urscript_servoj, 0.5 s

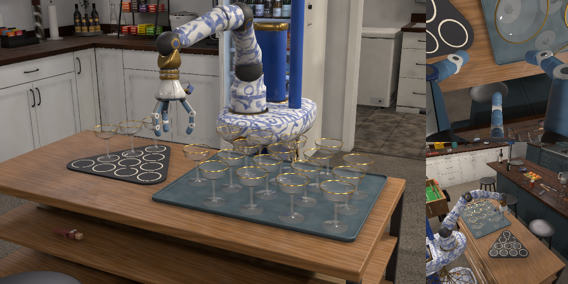R joints -23 46 -41 70 37 68 -70, 657 19 183, 15 8 -99, 63 76 16, 90, tips 0 -53 146, 46 26 146, -46 26 146. Torso joints 589. Base. Camera 1925 849 633, -84 -45 -31, -47 88 -2
servoj([-0.3929, 0.7947, -0.7192, 1.2196, 0.6390, 1.1898, -1.2157])
rq_move(94)
set_thumb([0.000, -0.053, 0.146])
set_index([0.046, 0.026, 0.146])
set_middle([-0.046, 0.026, 0.146])
set_torso([0.589])
set_base([0.000, 0.000, 0.0000])

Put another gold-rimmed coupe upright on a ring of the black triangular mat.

servoj([-0.4520, 0.9555, -0.6559, 0.8594, 0.6380, 1.3019, -0.9240])
rq_move(92)
set_thumb([0.000, -0.054, 0.146])
set_index([0.046, 0.027, 0.146])
set_middle([-0.046, 0.027, 0.146])
